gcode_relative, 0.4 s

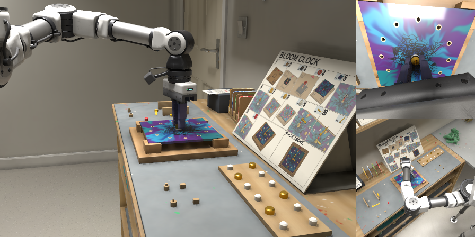R 706 -93 893, 0 1 -100, 22 98 0, 19. Base. Camera 42 -823 1182, 65 71 -27, 74 -67 0

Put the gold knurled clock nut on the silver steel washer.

G91 G1 X0.0 Y0.0 Z0.0 A0.0 B0.2 C-50.9 S0.0
